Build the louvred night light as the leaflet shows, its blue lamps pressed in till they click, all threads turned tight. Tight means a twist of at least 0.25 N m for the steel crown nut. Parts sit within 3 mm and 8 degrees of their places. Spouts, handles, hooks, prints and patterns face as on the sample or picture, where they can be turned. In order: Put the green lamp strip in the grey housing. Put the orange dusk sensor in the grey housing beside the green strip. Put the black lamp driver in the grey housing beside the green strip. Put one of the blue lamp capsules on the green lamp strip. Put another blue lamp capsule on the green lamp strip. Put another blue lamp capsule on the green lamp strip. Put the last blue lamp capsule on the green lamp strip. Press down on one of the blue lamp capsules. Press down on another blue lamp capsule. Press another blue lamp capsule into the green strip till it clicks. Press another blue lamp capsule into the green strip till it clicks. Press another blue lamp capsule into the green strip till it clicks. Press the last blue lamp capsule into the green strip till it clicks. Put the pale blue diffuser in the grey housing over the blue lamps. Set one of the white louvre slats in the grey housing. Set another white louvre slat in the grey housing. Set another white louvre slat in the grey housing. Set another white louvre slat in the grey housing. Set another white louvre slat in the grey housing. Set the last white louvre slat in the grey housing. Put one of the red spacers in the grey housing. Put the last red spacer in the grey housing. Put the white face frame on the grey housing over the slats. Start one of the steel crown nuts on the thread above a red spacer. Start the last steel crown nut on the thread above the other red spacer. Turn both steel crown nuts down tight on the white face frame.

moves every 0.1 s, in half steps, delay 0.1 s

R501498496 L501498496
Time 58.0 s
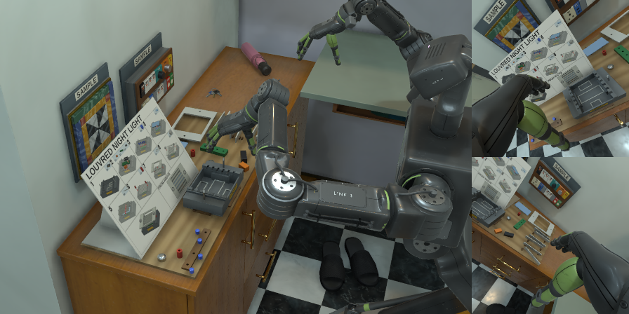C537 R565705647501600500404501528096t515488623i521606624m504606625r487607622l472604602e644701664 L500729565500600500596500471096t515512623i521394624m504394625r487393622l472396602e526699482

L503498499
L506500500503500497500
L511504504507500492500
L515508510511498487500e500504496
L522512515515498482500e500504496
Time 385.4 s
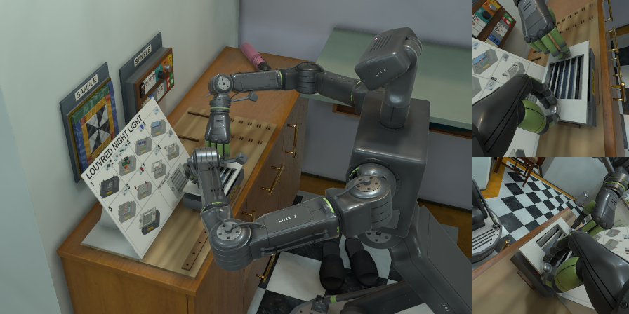C537 R493770607500600497493497400016t513529624i524561625m506561624r490541563l478540557e560725655 L480768568499600504523505403014t514467624i523438625m505439623r490457556l478459551e501723468

R503498497498554499500t506513497m500496499e541494528
R504498495497554501500t508515497i499494499l500500499
R504498495499556502500t509516496i498494498m500495498
R504498495500556500500t511517495i498493498
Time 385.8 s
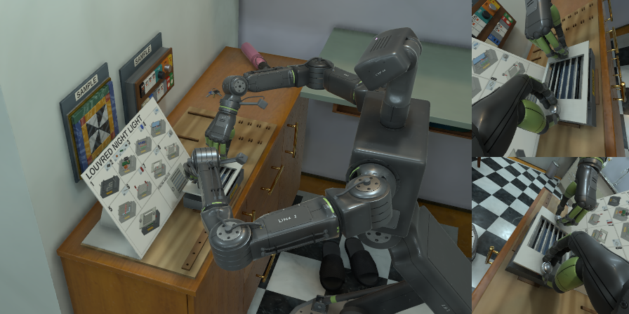C537 R494770607499600496455496411015t511529624i524559625m506561625r490541561l479540556e569725661 L480768568499600504523505403014t514467624i523438625m505439623r490457556l478459551e501723468

R502498494500554500500t510518495m500494497l500500499
R502498494500554500500t510519494m500493497r500500499
R500498496500546500500t511520493m500492496
R500498496499536502500t513522493i498494498m499490496r500501498l500501499
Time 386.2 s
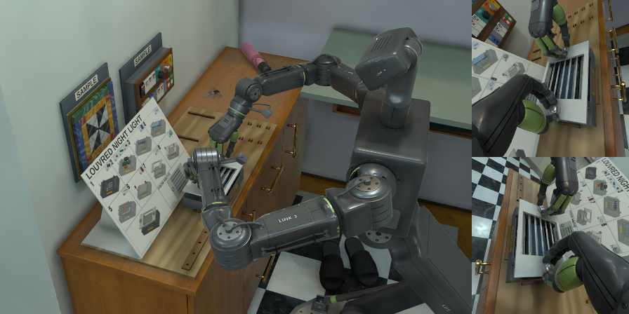C537 R494770607498600497424497435014t510530624i524557625m506562625r490541561l479540555e575723664 L480768568499600504523505403014t514467624i523438625m505439623r490457556l478459551e501723468

R500496496501522503500t515523492m499489495l500501498
Rt514524491i498493497r499501498
Rt514525491m500488495
Rt514527490r500500498l500500499
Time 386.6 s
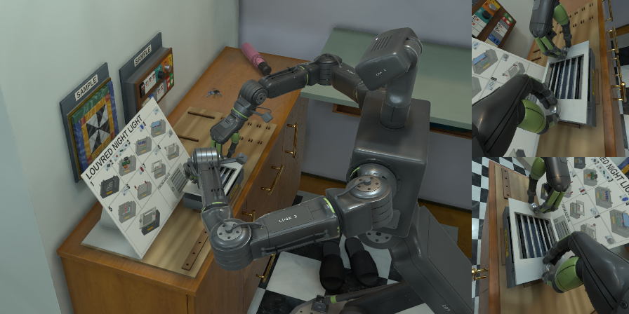C537 R494770606497600498417497445014t511530624i523556624m507562625r490542558l478541553e576723665 L480768568499600504523505403014t514467624i523438625m505439623r490457556l478459551e501723468

Rt512522493i499494498m499490496
R497498501500500500500t505509498i500498499m499496498r500501500
R495498502500496500500t500499500i500501500m500501500r500500501l500500501
R494498504500476500500t500497500i500503500m500503500
R496496505500454500500t500495500i500505500m500505500
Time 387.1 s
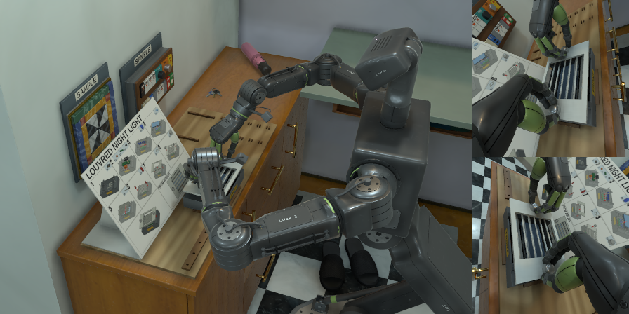C537 R494770606497600498419497442017t512528624i524557624m506563625r490542558l478541553e576723665 L480768568499600505523505403014t514467624i523438625m505439623r490457556l478459551e501723468

R499496504500434500500t501495499i500510500m500506500r500500502l500500502 Li498517493
R499496502502420501500t502497500i500511501r500500503
R500496500500410500500t502500500i500507501r500501504l501498503e442524461
R501496498500400500500r500500502l501498503
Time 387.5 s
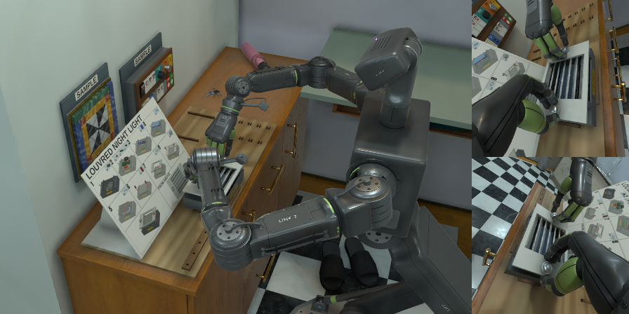C537 R493770607500600497466497406031t514523624i524569625m506569625r490542561l478540555e567726660 L479768568499600504523505403014t514467624i525438625m506439623r490457556l478459551e501723468

R501498498500402500500t501512500i500490500m500491500r500498505l501499504
R501498498500420500500t502510498i500497499m500497499r500498503
R501498498500446500500t501503500i500497500m500498500r500498503
R503500499500472500500t500501499i500497500m500498500l500500501
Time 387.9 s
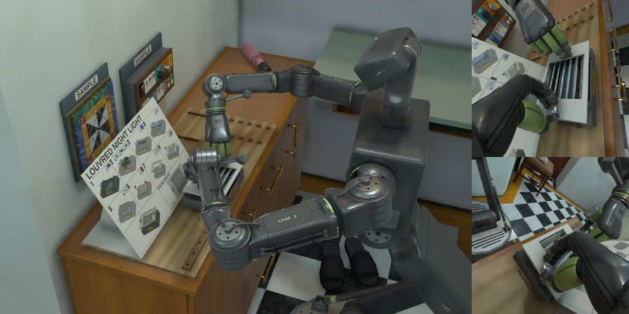C537 R493770607502600496519496402020t515529624i524564625m506564624r490541565l479539559e556726651 L479768568499600504523505403014t514467624i525438625m506439623r490457556l478459551e501723468

R503500499502492501500t501517495i499491498m500492498r500500499l500500499
Rt502532488i498484495m499485494r500500497l500500497
Rt504540481i497482492m499483491l501500497
Ri497482492m499486493r500500497
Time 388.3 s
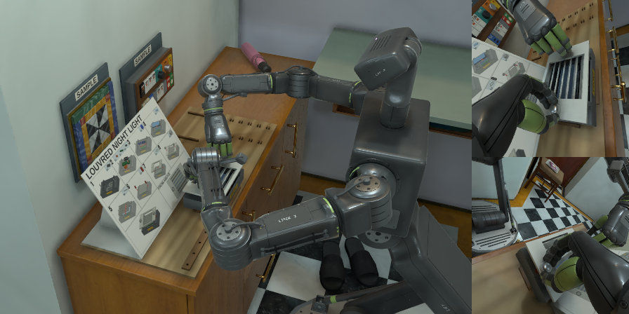C537 R493770608502600497526496404014t515531624i524561625m506559623r490540563l479539557e553726649 L479768568499600504523505403014t514467624i525438625m506439623r490457556l478459551e501723468

R501500496500506500500t505538481i496480492m499485493r500500497l501501498
R501500496500518500500l501500498
R501500496499532502500r500500497l500500498e525498524
R501500496499546502500t506537482r500500497l500500498
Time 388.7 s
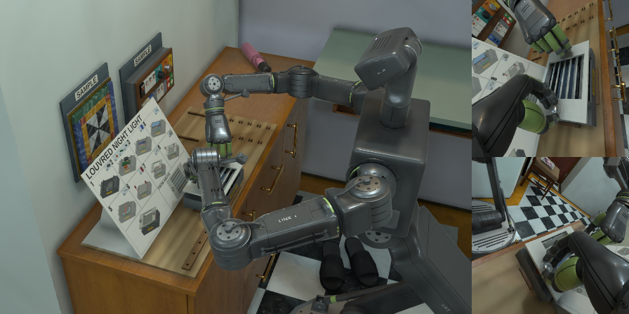C537 R493770608502600496519496402013t514532624i523561625m504558623r490540561l479540555e554726650 L480768568499600504523505403014t514467624i525438625m506439623r490457556l478459551e501723468

R501500496500554500500t507535484i498481493m502488494l500500498
R501500496500558500500t508533485i498483493r500501498l500501498
R501500496501558503500t510531486i498485494m501488494l500501498
R501500496499558502500t511528488i497488495m499488494r499501498
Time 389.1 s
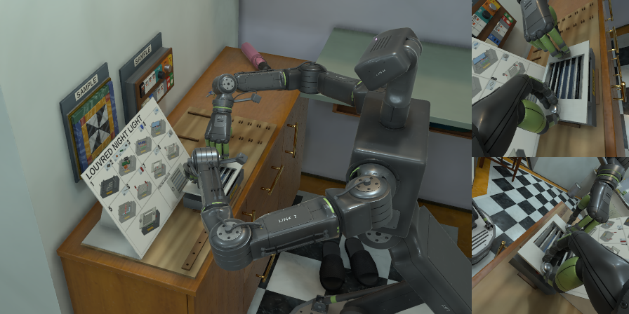C537 R493770607500600497481497402012t509532623i525559624m507560624r491540558l479540552e563727657 L480768568499600504523505403014t514467624i525438625m506439623r490457556l478459551e501723468

R501498496500558500500t514526490i497490496m499488495r499501499l500501499
R502498494500558500500t516525491
R502498494499554502500t517524491m499489495r500502499
R504498495499544502500t519524491m499490495
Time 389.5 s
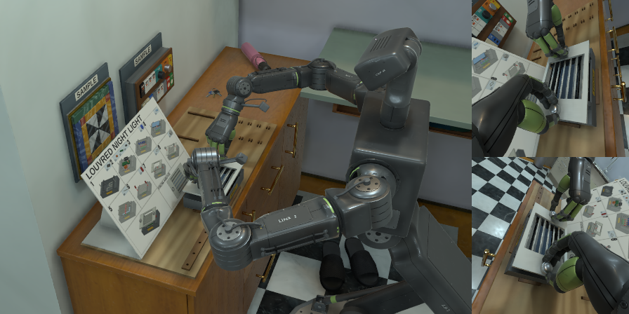C537 R493770607498600497440497420010t505533622i525558624m506559624r490542557l478541551e573726663 L479768568499600504523505403014t514467624i525438625m506439623r490457556l478459551e501723468

R504498495500530500500t521523492i497491497m499491496
Rt523522492i497490496m500492496
Rt511520494i498491497m500494498 Lt507472488i496518493
hold
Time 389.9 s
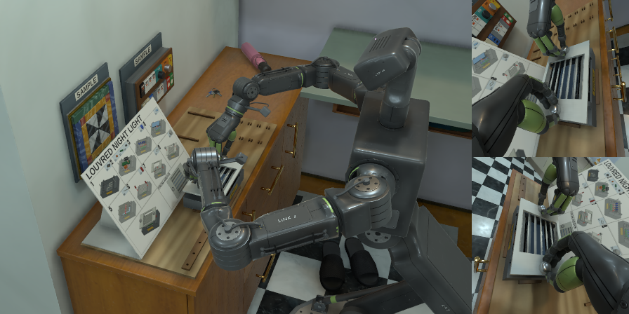C537 R493770608498600498430497428009t506534622i524560625m506557623r490543556l478542551e574725664 L479768568499600504523504403014t514467624i525438625m506439623r490457556l478459551e501723468

hold
R507498494t512517495i498492497m500496498
R506498496500494500500t511507498i499498498m500501499r500499504l501499503
R506496496500470500500t510495501i500506500m500508501
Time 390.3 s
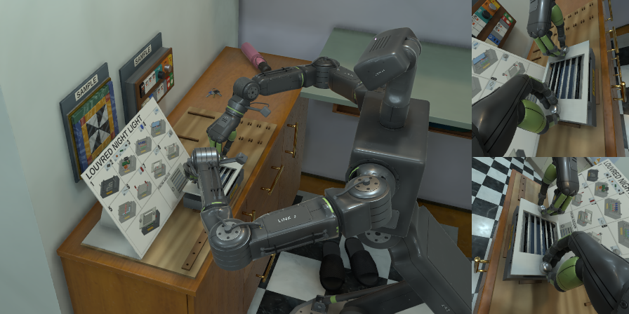C537 R493770608498600498430497428009t505535622i524560625m506558624r490543556l478542551e575725664 L479768568499600504523505403014t514467624i524438625m506439623r490457556l478459551e501723468

R506496496500444500500t509490502i500508501m500510502r500498506l501498507
R504496495500420500500t510489502i499507501m500510502r500499503
R501496496500404500500t506498502i499500501m500500501r500499506l500499505e428516452
R499496497500408500500t502501501i500495500m500495500
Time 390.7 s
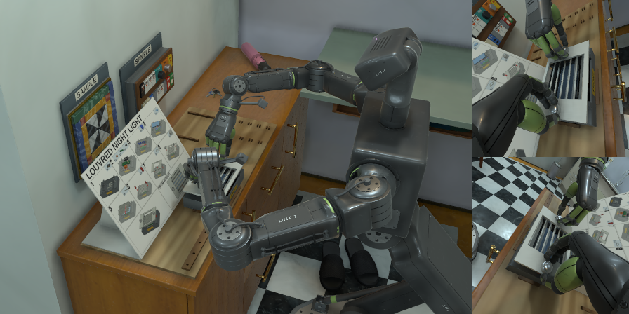C537 R494770607499600497469497405028t515525624i524569626m506569625r490541562l479539558e569727661 L480768568499600504523505403014t514467624i524438625m506439623r490457556l478459551e501723468

R501498498500424500500t499502500i500494500
R502498501500450500500i500493500m500495500
R502500501t499509498i500497499m500498499
Rt502522493i499491496m500492496r500500497l500500498
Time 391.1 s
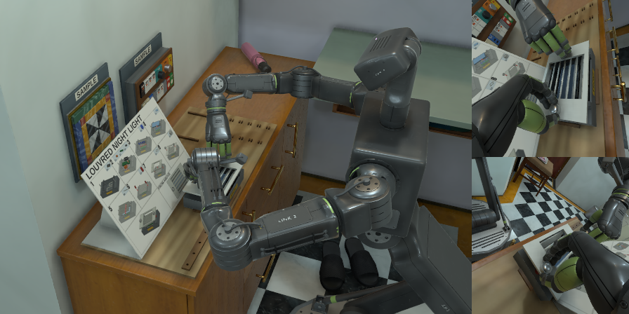C537 R493770607501600496516496401020t515527625i524562626m506562625r490540566l479539560e556728651 L480768568499600505523505403014t514467624i524438625m506439623r490457556l478459551e501723468

Rt504534486i498485493m499487493l501500497
Rt504537484i497483493m499486493r500500497
Rt504539481i496481492m499484492r500500497l501501497
Rr500500497
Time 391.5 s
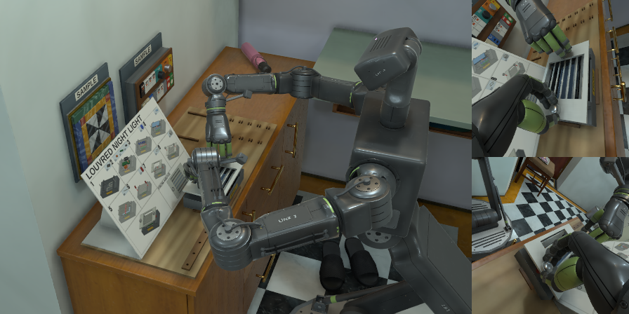C537 R493770608501600497516496401015t516531624i524561625m505560624r490540563l479539557e556728651 L480768568499600504523505403014t514467624i524438625m506439623r490457556l478459551e501723468

Rm500485492r500500497l500500498
Rt504536483i498482493m500486493r500500497l500500498
Rt503534484i498483494l500500498
Rt503532486i498484494m500488494r500501497l500501498
R501498496500508500500t502530487i497487495m500489495l500501498
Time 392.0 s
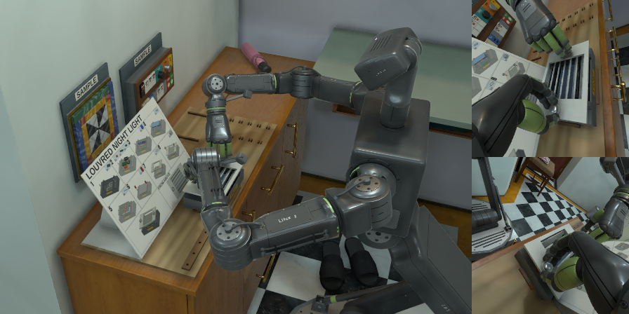C537 R493770608501600497516497401014t516531624i525561625m505560624r490540559l479540554e556728651 L480768568499600504523505403014t514467624i524438625m506439623r490457556l478459551e501723468

R501498496500520500500t502528488
R503498497499532502500t502527489i497488496m500490496r499501499l500501499
R503496497499544502500t503526490i497489496m500491496l500501499
R501498496499548502500t505526490r500501499
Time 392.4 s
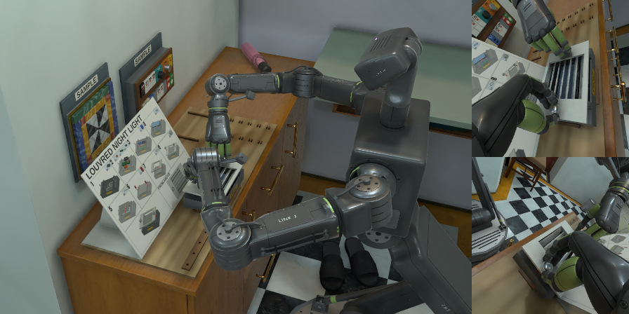C537 R493770608501600497503497400014t513531624i524561625m506560624r490541557l478541552e559728653 L480768568499600504523505403014t514467624i524438625m506439623r490457556l478459551e501723468

R501498496500546500500t507525490m500490495r500501499
R501496496500532500500t509525491r500502499e523494517
Rt511526490m499487494
Rt513528489i498490496
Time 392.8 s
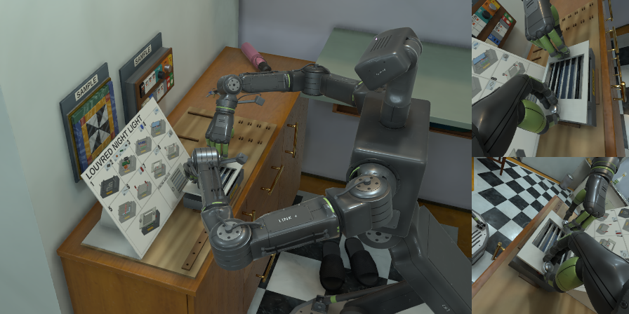C537 R494770607500600497472497404014t508532623i524559624m507562624r490543556l478542551e566728659 L480768568499600504523505403014t514467624i524438625m506439623r490457556l478459551e501723468

R499496497499502502500
Rt514529488m499486494
hold
R501496498500512500500t515529488i498489496
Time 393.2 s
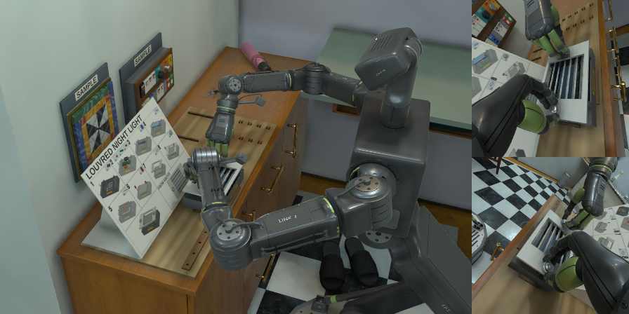C537 R494770607499600497472497404013t508532623i524559624m506562624r490543556l478542551e567728659 L480768568499600504523505403014t514467624i524438625m506439623r490457556l478459551e501723468

R501496496500524500500
R501496496500532500500t517529488
R501496496500532500500
R504496495500522500500
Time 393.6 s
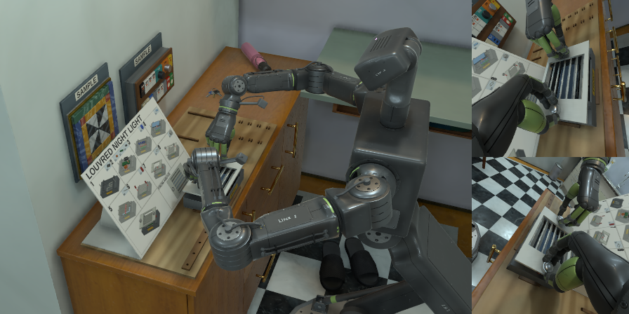C537 R494770607499600497459497409013t508532623i525559624m506561624r490543556l478542551e569728660 L480768568499600504523505403014t514467624i524438625m506439623r490457556l478459551e501723468

Rt517527489i497490496m500488494
hold
Rt510526489
Rt508524491i497491497m500489495
Rt504511497i498496499m500495498
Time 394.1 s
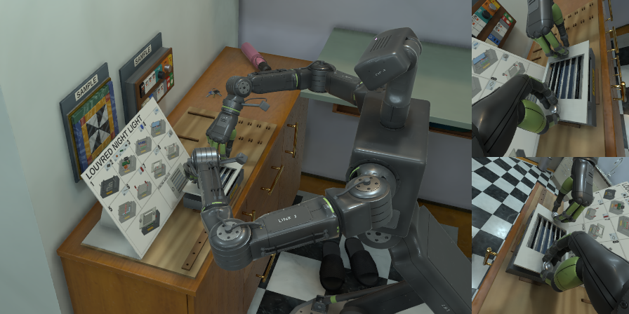C537 R494770607499600497451497413014t516531624i524559624m505561625r490543556l478542551e571728661 L480768568499600504523505403014t514467624i524438625m506439623r490457556l478459551e501723468

Rt500499500i500501500m500501500
Rt500498500i501503500m500502500
Rt501496500i501505500m500504500
Rt501495500i500508500m500507500r500499502l500499501 Lt507472489i496519492
Rt500495500i499506501r500498506l500500503
Rt499497500i499504501m501503501r500498504l500499504
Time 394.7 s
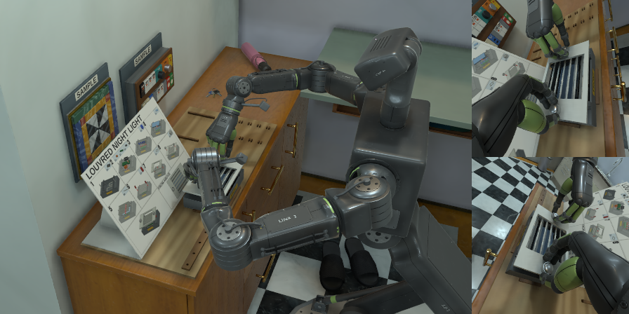C537 R494770607499600497451497413026t516526624i525566625m505567625r490543557l478541552e571728661 L480768568499600504523505403014t514467624i524438625m506439623r490457556l478459551e501723468

Rt499499500r500497504l501498506
Rt500501500r500498504
Rt500501500i500501500l500500502
Rl500500502
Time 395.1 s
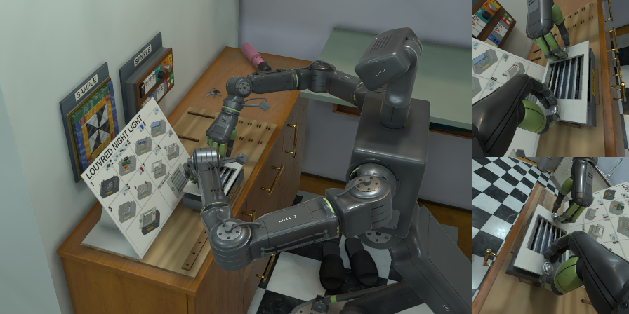C537 R494770607499600497451497413030t515524624i524568625m506569626r490540562l479539557e571728661 L480768568499600504523505403014t514468624i523438625m505439623r490457556l478459551e501723468

Rr500500502
hold
Rr500501501
Rr500501501 Lt507475490i498517493m500508496
R502484501 Lt503488497i499508498m500504499
R505464504t500498500i500502500m500502499 Lt500501500i500499500m500499500
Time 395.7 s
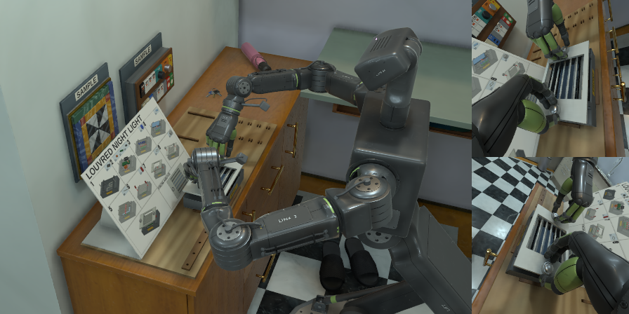C537 R494770607499600497451497413029t515525624i524569625m506569626r490540565l478539559e571728661 L480768568499600504523505403014t514468624i524438625m505439623r490457556l478459551e501723468

R516446519t500486500i500514500m500514500 L503482499t500503500i499497500m500497500
R531442542t500485500i499515500m500515500 L502462494t500499500i499500500m500500499
R542444554 L501446475t500501500i500499500m500499500
R542450554 L499444446t501513500i500487501m500486502r500502504l500500503
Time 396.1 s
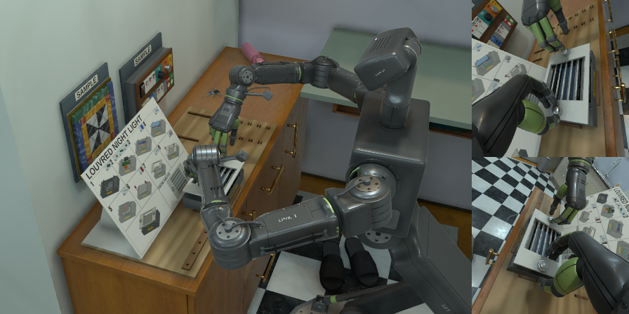C537 R497761612499600497451497413050t515515624i524580626m506580626r490540566l478539559e575724664 L480765568499600505523505403018t514470624i523436625m506437623r490457556l478459551e501722468

R531460542500500500500i500501500 L496446430t501522500i500480500m500478502r500501503l500501503
R522472527 L497452428i500483500m501482502r500502507l501502506
R512486513e509486505 L498460444r500501504l500501504
R505494504 L498472461r500500504l500500503
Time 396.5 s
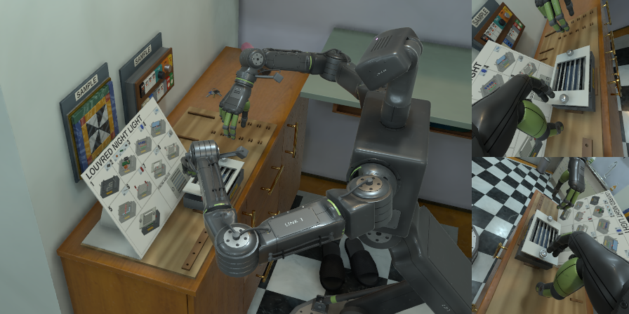C537 R504752621498600497450496413060t515509624i523584626m506584625r490540566l478539559e582721668 L479754555498600505523505403053t515487625i523419625m506418625r490458560l478460554e504717457

L500486478t500501500i500499500m500499500r500500502l500500502
L501494492r500500502
hold
Lr500500502l500500501
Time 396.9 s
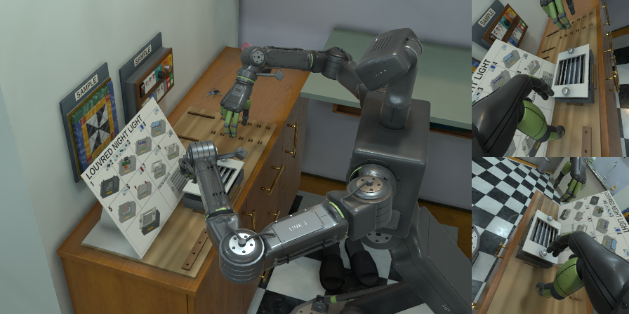C537 R504752622499600497450497413060t515509624i523584626m506584625r490540566l478539559e583719668 L479750550499600505523505403060t515491625i523416625m506416626r490459564l478460558e506716453

Lr500501501
Lr500501501
Ll501501501
hold
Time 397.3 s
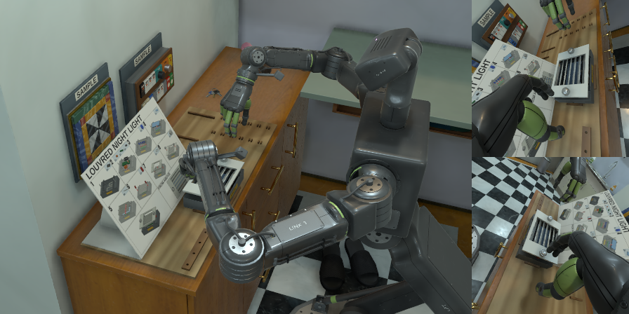C537 R504752622499600497450497413060t515509624i523584626m506584625r490540566l478539559e583719668 L479750550499600504523505403060t515491625i523416625m506416626r490460566l478460559e506716453

hold
hold
hold
hold
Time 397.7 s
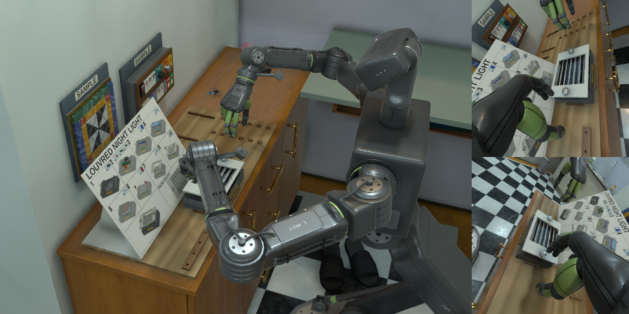C537 R504752622499600497450497413060t515509624i523584626m506584625r490540566l478539559e583719668 L479750550499600504523505403060t515491625i523416625m506416626r490460566l479461560e506716453

done
